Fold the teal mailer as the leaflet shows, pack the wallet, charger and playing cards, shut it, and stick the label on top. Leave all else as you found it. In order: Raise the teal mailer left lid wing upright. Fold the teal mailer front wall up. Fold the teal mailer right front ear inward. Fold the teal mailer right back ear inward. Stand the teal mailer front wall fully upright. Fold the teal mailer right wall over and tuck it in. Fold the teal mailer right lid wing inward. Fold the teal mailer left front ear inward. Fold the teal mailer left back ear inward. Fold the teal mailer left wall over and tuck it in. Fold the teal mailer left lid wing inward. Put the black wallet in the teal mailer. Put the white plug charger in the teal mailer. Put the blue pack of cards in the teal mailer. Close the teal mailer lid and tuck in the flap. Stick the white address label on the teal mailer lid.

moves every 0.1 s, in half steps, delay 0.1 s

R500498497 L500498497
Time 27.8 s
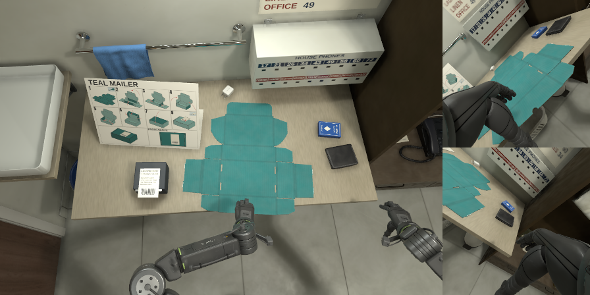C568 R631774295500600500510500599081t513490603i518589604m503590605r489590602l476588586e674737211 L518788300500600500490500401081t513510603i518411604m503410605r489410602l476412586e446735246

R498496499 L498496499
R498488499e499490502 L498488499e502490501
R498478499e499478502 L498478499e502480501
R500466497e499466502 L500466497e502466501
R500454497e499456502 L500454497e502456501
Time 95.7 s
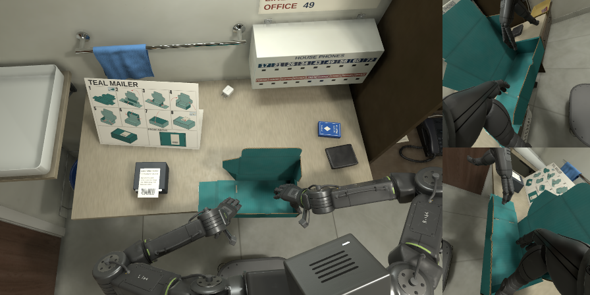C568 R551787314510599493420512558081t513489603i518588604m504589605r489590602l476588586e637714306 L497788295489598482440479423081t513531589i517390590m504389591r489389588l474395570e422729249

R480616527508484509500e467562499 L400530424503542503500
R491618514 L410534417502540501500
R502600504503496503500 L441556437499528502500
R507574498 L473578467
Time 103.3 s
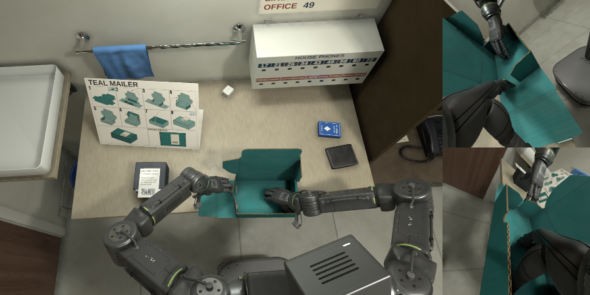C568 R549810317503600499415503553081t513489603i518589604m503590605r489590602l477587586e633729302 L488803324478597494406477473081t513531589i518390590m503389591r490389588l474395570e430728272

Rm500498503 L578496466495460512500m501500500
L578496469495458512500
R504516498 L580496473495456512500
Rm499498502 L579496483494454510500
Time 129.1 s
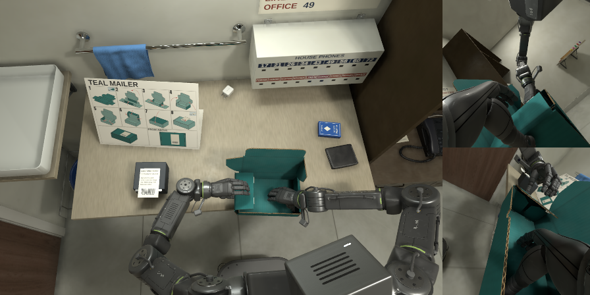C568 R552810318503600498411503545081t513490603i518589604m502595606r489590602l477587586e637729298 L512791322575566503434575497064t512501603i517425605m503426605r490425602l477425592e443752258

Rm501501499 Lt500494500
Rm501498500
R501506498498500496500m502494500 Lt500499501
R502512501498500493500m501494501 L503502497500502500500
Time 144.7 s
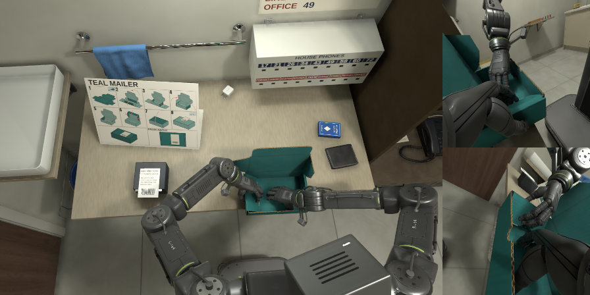C568 R551810318504600499411504545081t513489603i518589604m504590605r489590602l477587586e636730299 L520802320502592460400500495042t513479605i517427606m503421605r490420602l477426591e451740285

Lt500497500
L498500499t500497500i500499500
Rm499482504
Lt499498500i500499500
Li500499500
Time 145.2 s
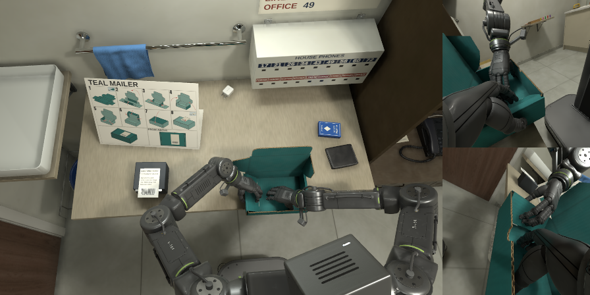C568 R551810318503600499411503545081t513489603i518589604m503590606r489590602l477587586e636730299 L519802320502592460400500495039t513474605i517425606m503421605r490420602l477426591e451740285

Lt500498500i500499500
Lt500500499
Rm500482502 Lt501494498i500503500m500502500r500502500
Li500513500m500512500r500513500l498508501
Li501509501m499510501r499513501l498509502
Li502509501m499509501r497512501
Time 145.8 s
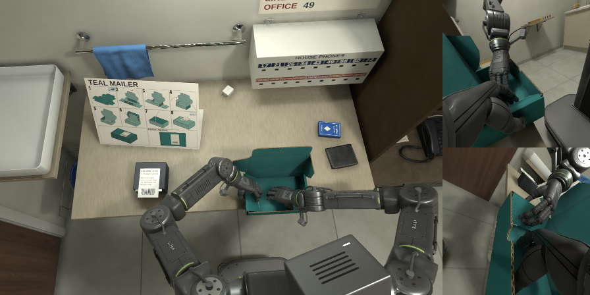C568 R551810318503600499411503545081t513489603i518589604m504590605r489590602l477587586e636730299 L519802320502592460400500495030t513472604i518432606m503428606r490427602l476430592e451740285

Li503507501m499509501r496511500l500504500
Li501510500m500510500r497512499l500504500
Li499511499m501510499r499513498
Li498512498m501511499r501511498
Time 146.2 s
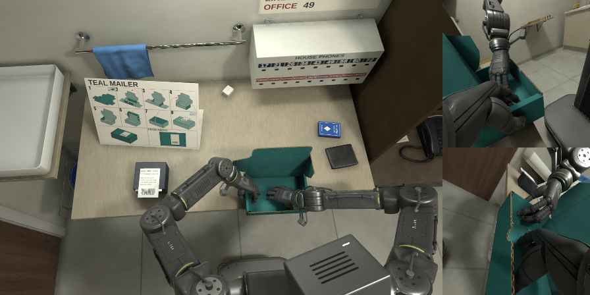C568 R551810318503600499411503545081t513489603i518589604m504590605r489590602l477587586e636730299 L519802320502592460400500495019t513472604i520442607m502439607r485438603l475436593e451740285

Lt500495498i497513496m501511498r501507499
Rm499482502
Li499512497m500511496r500503499
Rm499482502 Lm500511496r500505499
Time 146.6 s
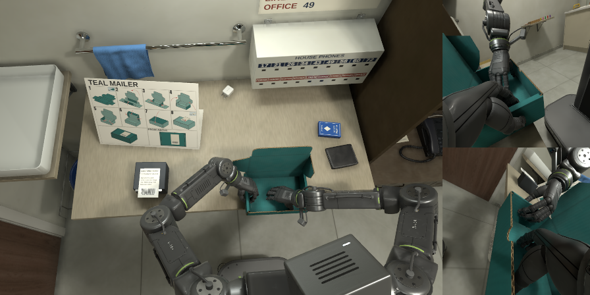C568 R551810318503600499411503545081t513489603i518589604m504590605r489590602l477587586e636730299 L520802320502592460400500495012t513472604i517449606m503447606r486445602l474438593e451740285

Li500510497r501506498
Lt501492498m501508497r501507498
hold
Lt501491497
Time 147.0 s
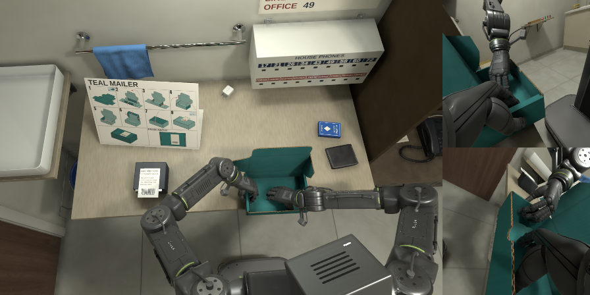C568 R552810318503600499411503545081t513489603i518589604m503590605r489590602l477587586e636730299 L520802320502591460400500495011t513473604i518451606m503449606r485449601l474438593e451740285

Rm499481503
hold
L496508502
L497520500
L497532500
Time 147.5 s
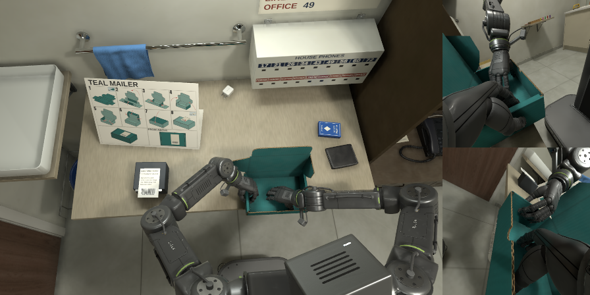C568 R552810318503600499411504545081t513489603i518589604m503591605r489590602l477587586e636730299 L520802320502591460400500495010t513473604i518451605m503450605r486449601l473438593e451740285

Rm499480503 L494542500
L494550500
L493552499
Rm500479503 L491544498
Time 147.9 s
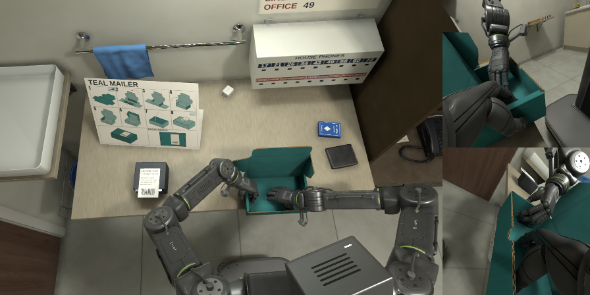C568 R552810318503600499411503545081t513489603i518589604m503591605r489590602l477587586e636730299 L521806320503592460400501495012t514475604i518451605m504450605r486450600l473437593e454742285

hold
hold
Rm500478503
hold
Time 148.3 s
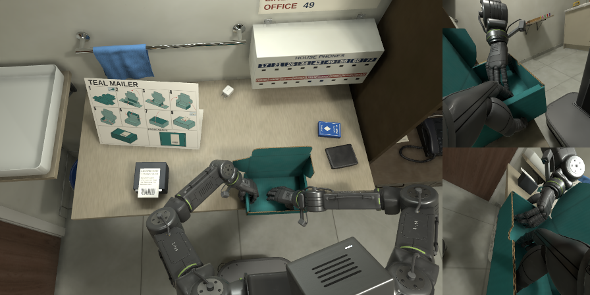C568 R552810318503600499411503545081t513489603i518589604m503591605r489590602l477587586e636730299 L521808320503592462400501495013t514476604i518451605m504450605r486450600l473437593e454743285

Rm500477502
hold
L490528497i499505499m500504499
Rm500476502 L490532497
hold
L490532497i500506498m500505498r501503499
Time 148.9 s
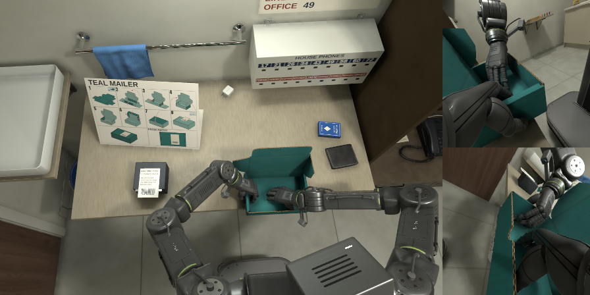C568 R552810318504600499411503545081t513489603i518589604m503591605r489590602l477587586e636730299 L521808320503593463400501495013t515476604i518450606m504449605r486450600l473437593e454743285

Rm501476502
hold
Rm501475502
hold
Rm501475502
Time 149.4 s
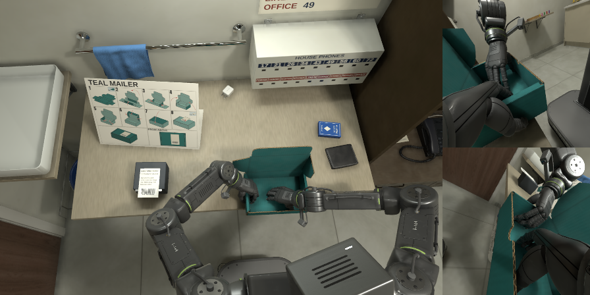C568 R552810318504600499411504545081t513489603i518589604m503591605r489590602l477587586e636730299 L521809321502593464400501495014t515476604i518450606m504449605r486449600l473437593e454743284

hold
Rm501474502 L491528495
R504510498495500493500 L494514495493500502500
R501498498498500496500 L498498496499500502500
R498496509500500497500m501475501 L496494507500500500500
R494498523m501481500 L494494523
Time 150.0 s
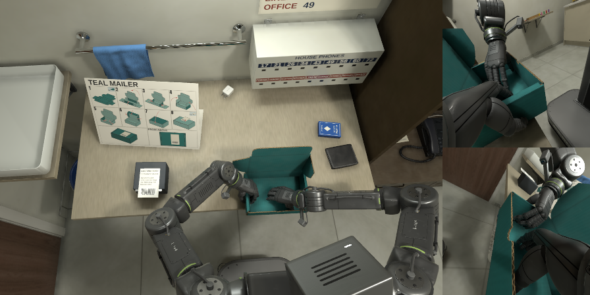C568 R552810318504600500411503545080t513489603i518589604m504574607r489590602l477587586e637730299 L521808321502594465400500496014t515476604i518450606m503449605r486449600l474437593e453743284

R490498543m501492500 L490496543498498499500
R485498558498498499500m500499500 L487496557
R485498568m500508501 L486496567i500505499m500504499
R485500568m499514500 L484498565500498500500
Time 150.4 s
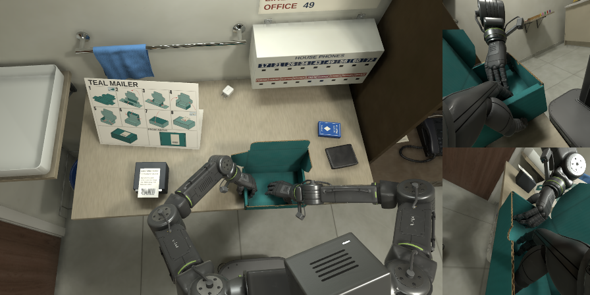C568 R550809327504600499410505544077t513490603i518589604m504569607r489590602l477587586e633727303 L518808330502593464400501495013t514476604i519451606m503450605r486450600l474437593e457742287

R489500553m499517500e463478532 L489498551t500488497
Rm499517499
Rm499517498
Rm500514497
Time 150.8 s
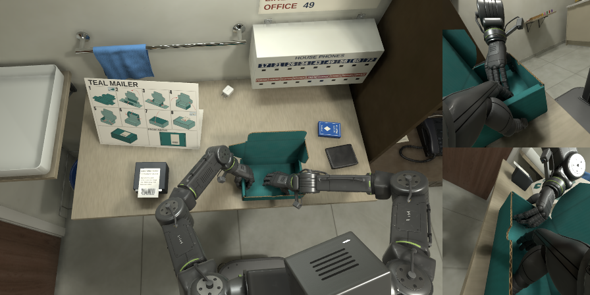C568 R548809333504600499410504544081t513490603i518589604m503591606r489590602l477587586e629725307 L517808335503593464400501495013t514476604i519451606m503450606r486450600l474437593e461741291

Rm500509497
Rm500499500
Rm500495501
hold
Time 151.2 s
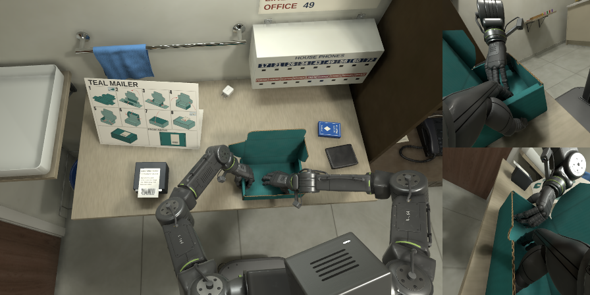C568 R548809333504600499410505544081t513489603i518589604m503592605r489590602l477587586e629725307 L517808335503593464400501495013t514476604i519451606m503450606r486450600l474437593e461741291

Rm500497501
L497500497
hold
hold
L500500497
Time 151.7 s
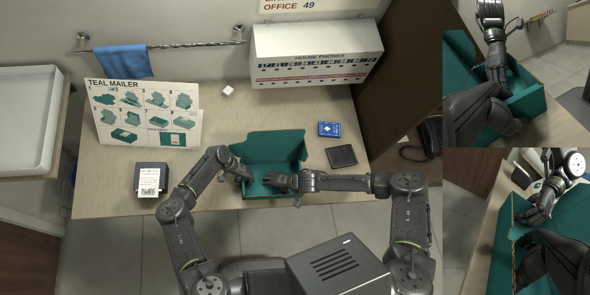C568 R548809333504600499410504544081t513489603i518589604m503590605r489590602l477587586e629725307 L517808335503593464400501495013t514476604i519451606m503450606r486450600l474437593e461741291

hold
hold
Lt500493498i500503499m500502499r500501499l501500500
Lt500499500i500501500m500501500r500501500l501500500
Lt500501500i500499500m500499500r500499500l500499500
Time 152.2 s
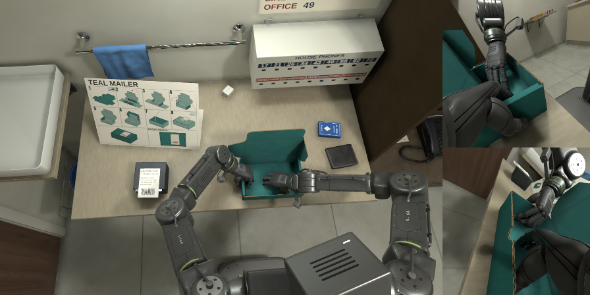C568 R548809333504600499410505544081t513489603i518589604m503590605r489590602l477587586e629725307 L517808335503593464400501495013t514476604i519451606m503450606r486450600l473437593e461741291

Lt500501500i500498500m500498500r500498500l500498500
Lt500501500i500498500m500497500r500497500l500497500
Lt500502500i500497500m500497500r499497500l501499500
Lt500507499i500490499m500491499r499493501l500494500
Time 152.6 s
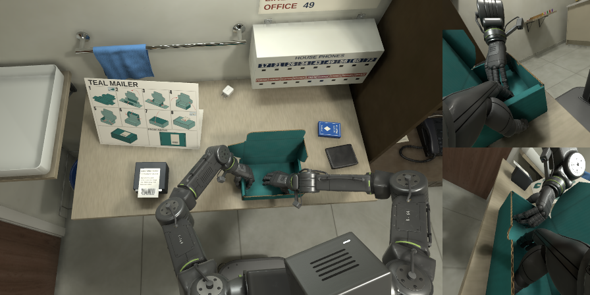C568 R548809333504600499410505544081t513489603i518589604m503590605r489590602l477587586e629725307 L517808335503593464400501495019t514479605i519448606m503447606r486447600l473435593e461741291

Lt499514499i500482498m500487499r501487501l502486497
Lt499517500i499482499m500484500r503479501l502486496
Lt499517500i499484500m500484500r504478500l503483493
Li499490500m500487500r505481499l502489495
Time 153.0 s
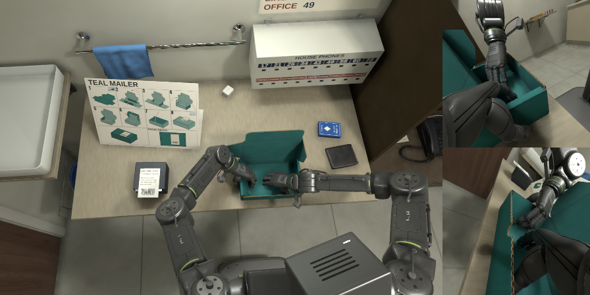C568 R548810333504600499410505544081t513489603i518589604m503590605r489590602l477587586e629725307 L517808335503593464400501495056t513497604i518427605m503429606r488425602l475418589e461741291

Lt500504500i499494500r502494500l502493496
Lt500499500i499497500m500497500r500502500l501499499
Ll500501501
R512502502498500499500 L497492497503498500500l500501501
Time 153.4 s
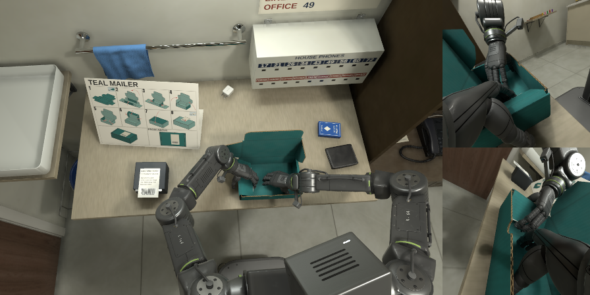C568 R548810333504600499410505544081t513489603i518589604m503590605r489590602l477587586e628725307 L517808335503593464400501495067t513500604i517420605m503421605r490420602l477413586e461741291

R539510512497504495500 L491472498509498502500i500501500l500501500e470484496
R557516519495508493500 L487452497517498504500i500502500l500502501e447472489
R550516516 L486434498527498505500r500501501
R534514510m499494501 L486422498532498509500i501504501
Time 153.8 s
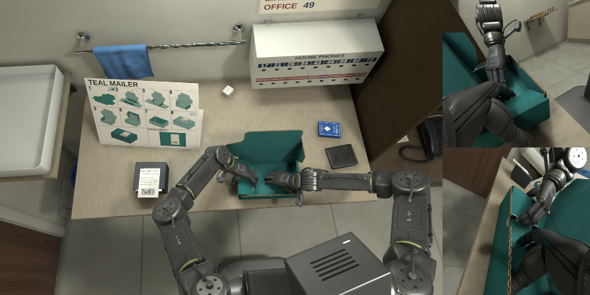C568 R554810335505600497411506546081t513490603i518589604m506598603r489590602l477587586e631723306 L516803335501596471400499493068t513500604i517417604m503421605r490421602l477416588e455738289

Rm497489503 L484416497529496512500i501506501
Rm497487503 L485424496522494514500i501507501
Rt498498499m497486504 L490444497514494512500i500507501l499500500
Rm497485504 Li500502500l500501500
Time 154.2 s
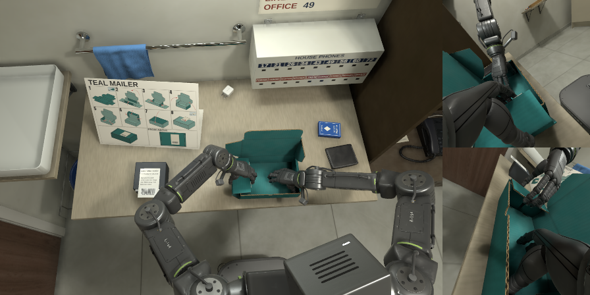C568 R555810336505600498412506547081t514491604i518589604m505596603r489590602l477587586e631722306 L513792335496599484401495491066t513500604i518423605m503421605r490422603l477417588e446732287

Rt498498499m498485504 Li500499500l500502501
Li500498500l500501501
Rt498497499m498487503 Li500498500l500501500
Rm498488503
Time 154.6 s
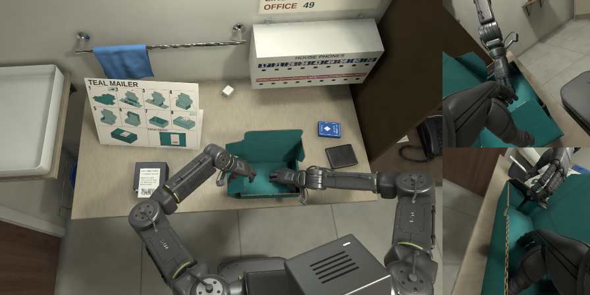C568 R555810336505600498412505547081t513490603i518589604m503589604r489590602l477587586e632722306 L513790335494599486401493490065t513499604i518423606m503421605r490422603l477420590e445731287

hold
Rm499491503
Rm499492503 L504500501
L504498501
Rm499493503
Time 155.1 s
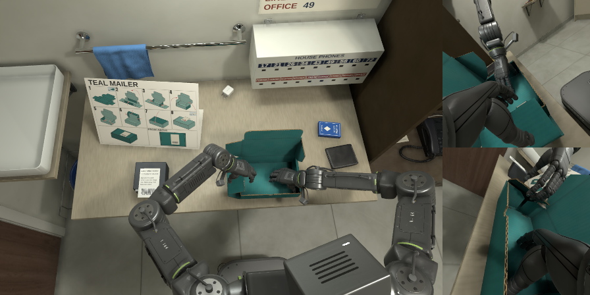C568 R555810336504600498412505547081t513490603i518589604m503588605r489590602l477587586e632722306 L513790335494599485401493490065t513499604i518422606m503421605r490422603l477421590e445731287

hold
Rm499494503
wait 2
R507520495m499495502 L492496501506498487500t500497500i500503500m500504500r500503500l500503501
R507522495 L483492501512496473500t500490501m500502500
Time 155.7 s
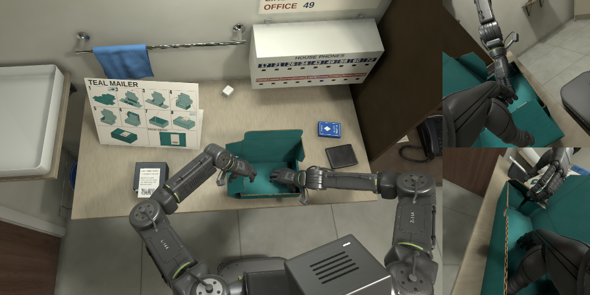C568 R555810336504600499412504547081t513491604i518589604m503588606r489590602l477587586e632722306 L513789335495599486401494490064t513499604i518423606m503422605r490422603l477422590e445731287

L473490501518492463500t500497500i500501500r500501500l500502501
R507522495m499496502 L469488503519492459500t500493500i500503500m500502500r500501500
L467488501520490457500t500503500i500501500
Rm500497502 L469490503520490457500t500503500
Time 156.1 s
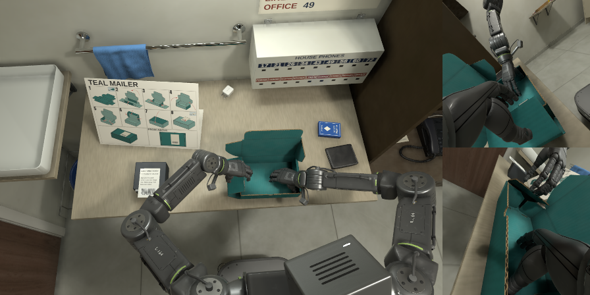C568 R555810336504600499412504547081t513490604i518589604m503588606r489590602l477587586e632723306 L509787336519598497403518486056t513494605i518426606m503425605r490425602l477423591e439734278

L469492503519490456500
Rt498497498 L472498502519490456500
R507522495t498497498m500498501 L472506502516490453500e494534448
Rm499498502 L475514502513492453500
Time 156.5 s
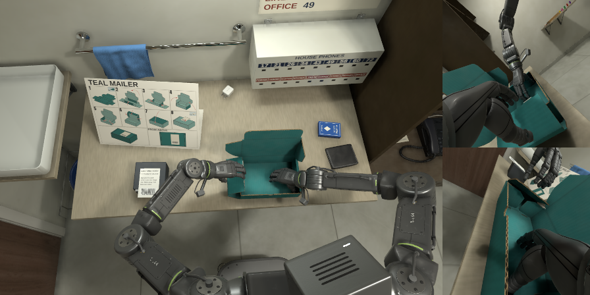C568 R555810336504600499412504547081t513491604i518589604m503588605r489590602l477587586e632723305 L506787336539592506409539484058t513496605i518426606m503426605r490425602l477423591e435738269

Rt498496498m499498502 L476520501513492453500
Rm499499502 L476524501511492452500
Rt498495498 L477526499511490452500
L479526500511490452500
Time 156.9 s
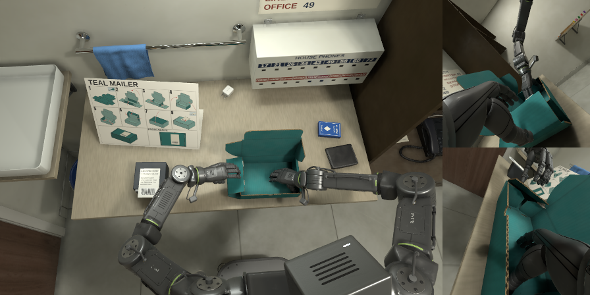C568 R555810336504600499412504547081t513491603i518589604m503588605r489590602l477587586e632723305 L502789337560579513423562484058t513496605i518426606m503426605r490425602l477423591e439745263

Rt498494498 L479526500510490454500
Rm499500503 L482526500510492457500
L496526502507494467500
Rm499501503 L512524502
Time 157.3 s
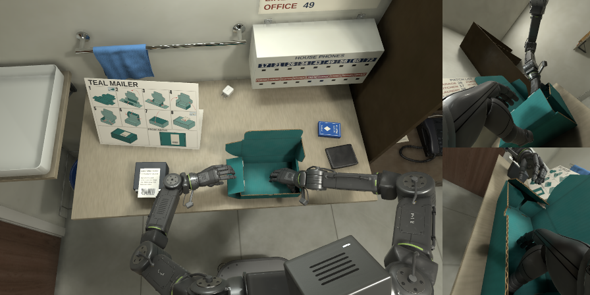C568 R555810336504600499412504547081t513491604i518589604m503588605r489590602l477587586e632723306 L500793337576562520440579485058t513496605i518426606m503426605r490425602l477423591e446753262

Rt498494497 L525522505
Rt498493497 L529520509
Rm499502502 L523516506
Rm499502501
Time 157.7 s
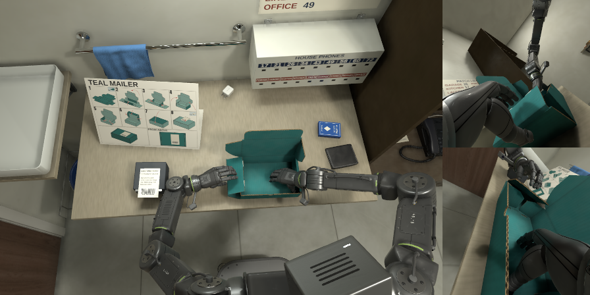C568 R555810336503600499412503547081t513491604i518589604m503588606r489590602l477587586e632723305 L504796338578559521443581485058t513496605i518426606m503426605r490425602l477423591e450755263

Rt497492496 L506504502
Rt497491496m499503501
Rt497490495 L502500501
hold
Rt497491496m499504501
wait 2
Rt497492496m499505501 L500502503
hold
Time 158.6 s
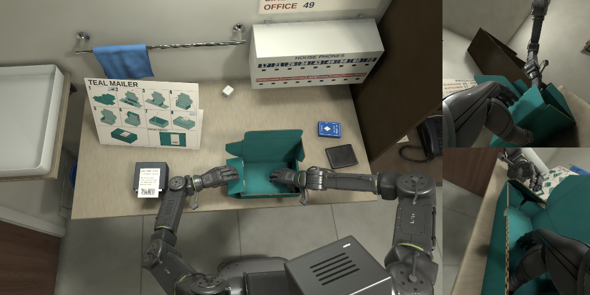C568 R555810336504600499412504547081t513491604i518589604m503588605r489590602l477587586e632723305 L504796338578559521443581485058t513496605i518426606m503426605r490425602l477423591e451755264

hold
Rm499505500
Rt497492496m499506500 L500500500
Rt497493497
Rm499506501
L502498501
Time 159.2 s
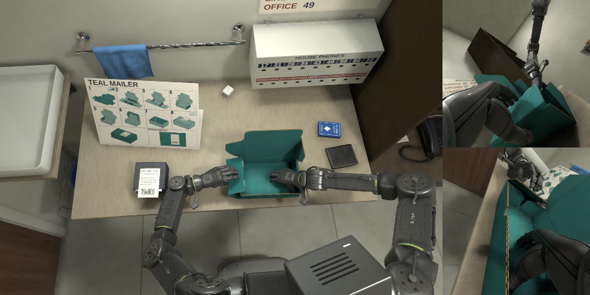C568 R555810336504600499412504547081t513492604i518589604m503589605r489590602l477587586e632723305 L504796338578559521443581485058t513496605i518426606m503426605r490425602l477423591e451755264

Rt498494496m499506501 L506496502
L510494503499502504500
Rm499507501 L517492504497506513500e484486507
Rt497494497 L520490504495510522500
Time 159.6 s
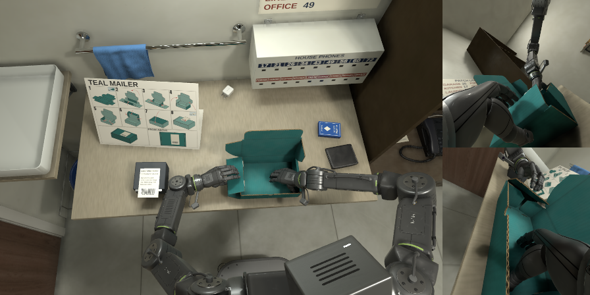C568 R556810336504600499412504547081t513493603i518589604m504589605r489590602l477587586e632723305 L505796338577560520442580485058t513496605i518426606m503426605r490425602l477423591e450755264

L525490505494512529500
L525490505493512533500
L527492505492512535500
L527494505493512536500t500499500
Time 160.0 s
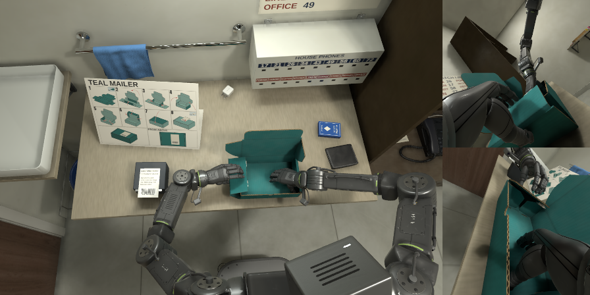C568 R556810336504600499412504547081t513493603i518589604m503589605r489590602l477587586e632723305 L509795339567573513429569486059t513497605i518426606m503426605r490425602l477423591e447751267

L530494504495514537500
L530498504495514540500
L530498504495514540500t499498500
L530500504495514540500
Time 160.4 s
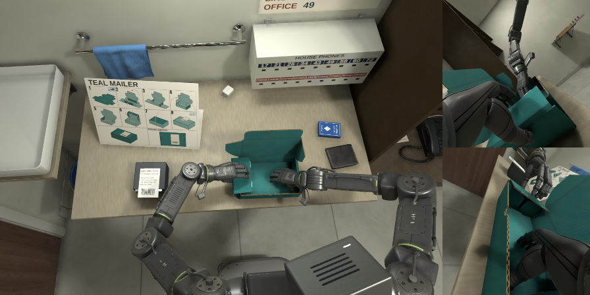C568 R556810336504600499412504547081t513493603i518589604m503589605r489590602l477587586e632723305 L513794339550587506414550491059t513497605i518426606m503426605r490425602l477423591e445746272

Rm499507501 L527502505496512539500e500462544
L526502503497510534500t499497500
L522502502498508530500
L518506500498506530500
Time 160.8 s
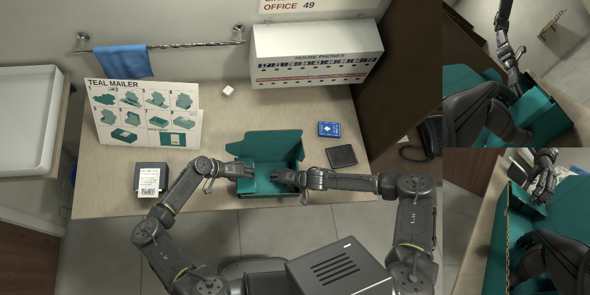C568 R556810336503600499412503547081t513493603i518589604m504589606r489590602l477587586e632723305 L516795339533594502406533495058t513496604i518426606m503426605r490425602l477423591e445741278

L516512500497504534500
Rm498507500 L513514500499502533500
hold
L504506501t500498500
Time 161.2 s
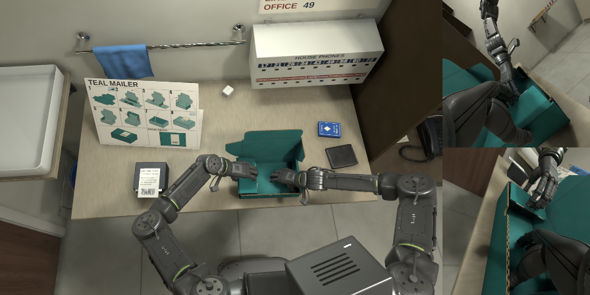C568 R556810336503600499412503547081t513493603i518589604m504589606r489590602l477587586e632723305 L518797339518598501402518496058t512496604i518426606m503426605r490425602l477423591e446738282

Rm498508499 L502502501499500504500t501498500
L502502501
hold
hold
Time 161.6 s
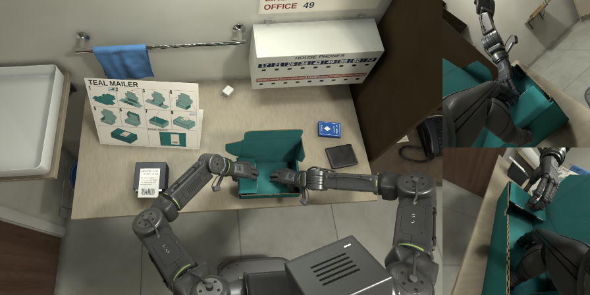C568 R556810336504600499412504547081t513493603i518589604m503590605r489590602l477587586e632723305 L518797339517599501402517496058t512496604i518426606m503426605r490425602l477423591e446738283

L500506497495502503500t500499500i500504500m500505500r500504500l500507501
L497512495489502504500
L494518495484502507500i500504500m500505500r500504500l500506500
L494520498481502507500i500504500m500505500r500505500l500504500
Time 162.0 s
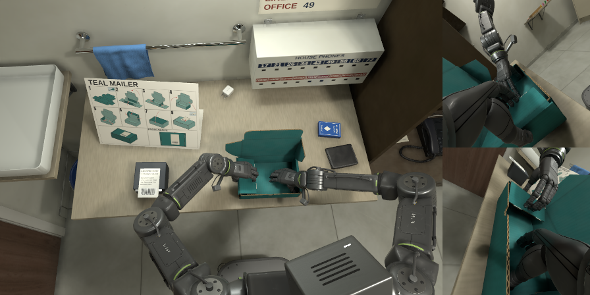C568 R556810336504600499412504547081t513493603i518589604m503590605r489590602l477587586e632723305 L517799338515599495401515496053t512496604i518430606m503431605r490429602l477431592e447738284

L494520500481502507500i500505500m501500500r500505500l500505500
L494520500481502507500m500499500r500505500l500505500
L493520499481504507500i500505500r500505500l500505500
L493522499478502508500t500498500i500501500m500501500r500501500l499501500
